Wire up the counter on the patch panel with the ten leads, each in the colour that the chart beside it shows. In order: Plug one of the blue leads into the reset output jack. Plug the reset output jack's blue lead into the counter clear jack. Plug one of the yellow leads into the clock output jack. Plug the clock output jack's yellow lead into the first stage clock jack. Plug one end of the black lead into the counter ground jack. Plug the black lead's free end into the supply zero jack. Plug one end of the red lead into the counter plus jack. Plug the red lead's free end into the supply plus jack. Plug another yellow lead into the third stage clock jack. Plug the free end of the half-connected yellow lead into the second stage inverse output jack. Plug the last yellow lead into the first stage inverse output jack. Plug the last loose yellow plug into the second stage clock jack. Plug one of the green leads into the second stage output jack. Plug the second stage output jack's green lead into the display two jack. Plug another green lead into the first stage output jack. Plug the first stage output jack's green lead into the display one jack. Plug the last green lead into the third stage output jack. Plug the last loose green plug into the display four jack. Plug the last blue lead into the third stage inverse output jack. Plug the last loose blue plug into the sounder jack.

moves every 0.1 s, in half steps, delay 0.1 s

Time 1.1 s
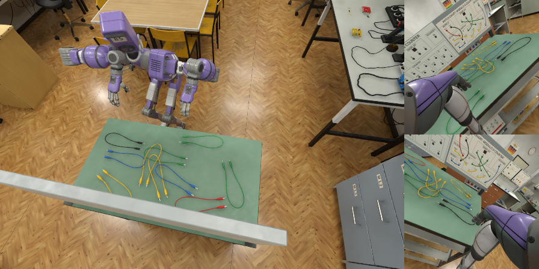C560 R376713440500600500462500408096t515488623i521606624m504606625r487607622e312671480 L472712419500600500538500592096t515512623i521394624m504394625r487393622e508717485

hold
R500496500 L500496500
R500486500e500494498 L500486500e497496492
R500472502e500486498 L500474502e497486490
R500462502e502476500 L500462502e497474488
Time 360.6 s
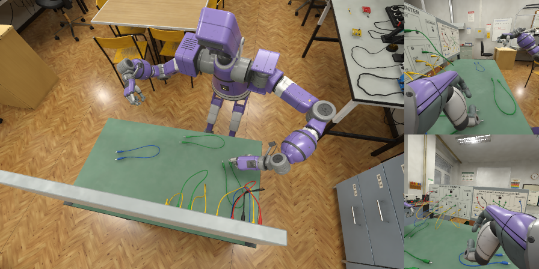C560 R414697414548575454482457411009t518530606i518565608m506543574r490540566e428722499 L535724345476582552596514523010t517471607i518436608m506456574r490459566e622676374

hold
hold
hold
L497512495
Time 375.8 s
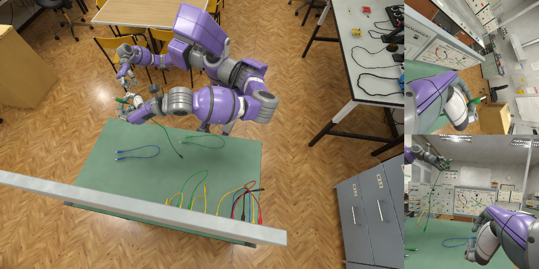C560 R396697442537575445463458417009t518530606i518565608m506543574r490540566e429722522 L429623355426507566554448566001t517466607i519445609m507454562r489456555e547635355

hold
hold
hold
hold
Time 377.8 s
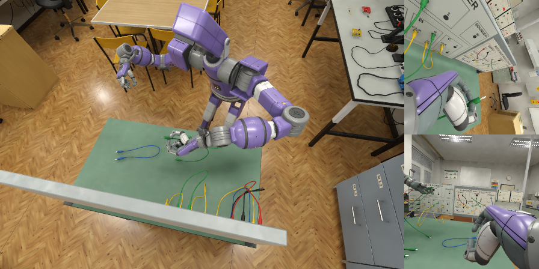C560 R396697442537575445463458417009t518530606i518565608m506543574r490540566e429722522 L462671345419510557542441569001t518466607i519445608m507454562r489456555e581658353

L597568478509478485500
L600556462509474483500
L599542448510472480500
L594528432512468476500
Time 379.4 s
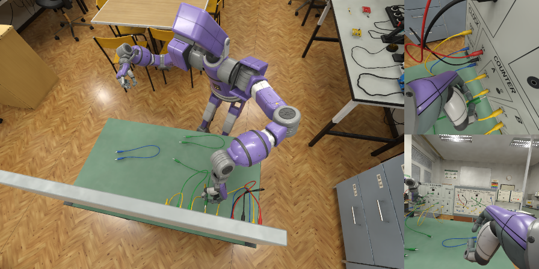C560 R396698442537575445463458417009t518530606i518565608m506543574r490540566e429722522 L495705289431567473428434523001t518466607i519445608m507454562r489456555e573654351

L492500481499496498500t501480487i505520483
L499498488t501484491i504517487m500500499r500500499
L499500493t500489494i503513491
L498500497
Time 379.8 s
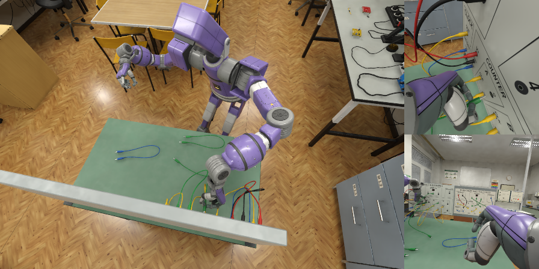C560 R396697442537575445463458417009t518530606i518565608m506543574r490540566e429722522 L494705285433568471426436521001t518466607i519445608m507454562r489456555e566654349

Lm500500501
hold
hold
hold
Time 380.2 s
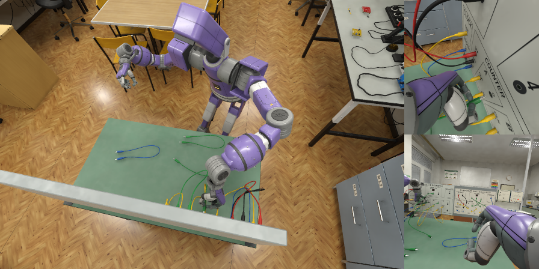C560 R396697442537575445463458417009t518530606i518565608m506543574r490540566e429722522 L494705285433568471426436521002t518466607i519445608m507454562r489456555e566654349

L501500494503504500500r500500501
L500500490504506499500
L499500486
L497500487502500499500e483494498
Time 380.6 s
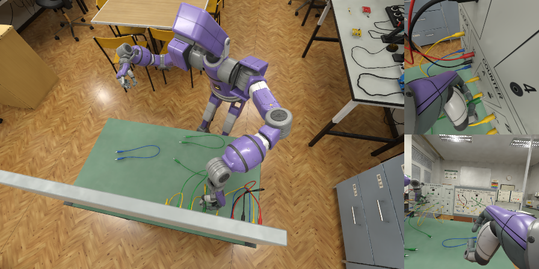C560 R396697442537575445463458417009t518530606i518565608m506543574r490540566e429722522 L494706283432569474427436522002t518466607i519445608m507454562r489456555e565654349

L499500488
L498498491
L499500493
L499500493498498501500
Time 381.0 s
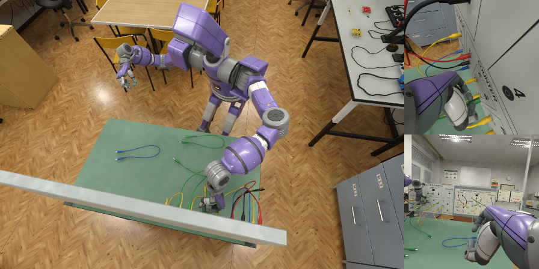C560 R396697442537575445463458417009t518530606i518565608m506543574r490540566e429722522 L493705281433569474426436521002t518466607i519445608m507454562r489456555e563654349

hold
hold
hold
L499500493496496501500
L499498488491492505500
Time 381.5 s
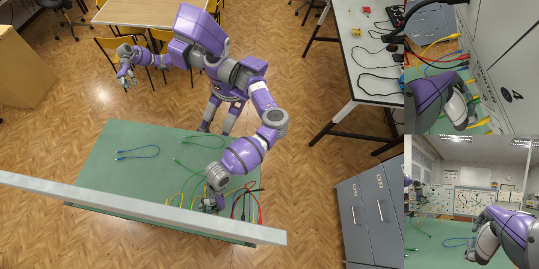C560 R396697442537575445463458417009t518530606i518565608m506543574r490540566e429722522 L493705280432569473426436521002t517466607i519445608m507454562r489456555e562654349

L496498485489492506500t501486493i503515489m500501500
L498500484490492503500t503483491i504517487
L496502488t503481489i504519485
Lt505479487i505521483
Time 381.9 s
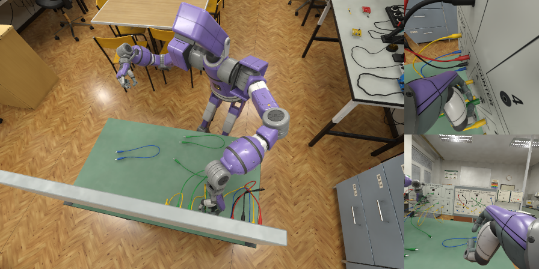C560 R396697442537575445463458417009t518530606i518565608m506543574r490540566e429722522 L493705278432565465427435521001t515466607i519445608m507455562r489456555e563654349

L498500494t506476485i505522481
Lt506475484i505523480
hold
L499500496
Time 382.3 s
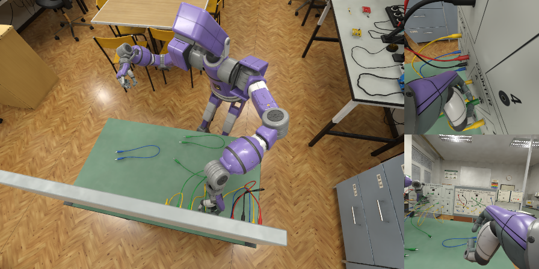C560 R396697442537575445463458417009t518530606i518565608m506543574r490540566e429722522 L493705277433565464427436521001t514466607i519445608m507455562r489456555e562654349

Lt504482490i503518487
L500500500t501494498i501506497
L500500503500498500500t500501500i500499500
Lt500502500
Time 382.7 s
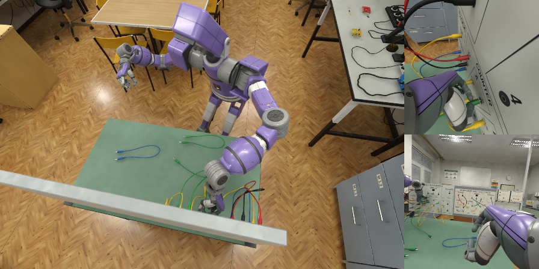C560 R396697442537575445463458417009t518530606i518565608m506543574r490540566e429722522 L493705278433565464427436521001t514466607i519445609m507455562r489456555e563654349

L500502503t500503500i500498500
L502502509t500503500i500497500
L503502513t500505500i499493500m500501502r500501502
L505500516t502503499i499494499m500501506r500501505
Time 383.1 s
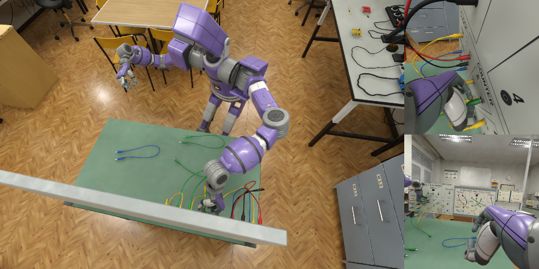C560 R396698442537575445463458417009t518530606i518565608m506543574r490540566e429722522 L493705278433565464426436521005t514469607i519443609m507455562r489456555e563654349

L504500518t502500499i499496499m500500507
L498502514t502497500m500499507r500501505
L493504511m500500506r501501505
Lt501498500r501501504
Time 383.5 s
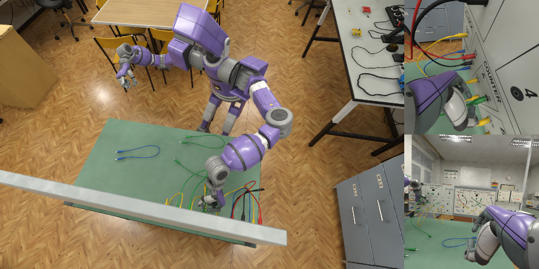C560 R396697442537575445463458417009t518530606i518565608m506543574r490540566e429722522 L493706282433565464426436521009t516470606i518437608m507456569r489458561e566654349

Lr501502504
Lt501500500m500500502
Lt500496500i500505500
Lt500496500
Li500505500
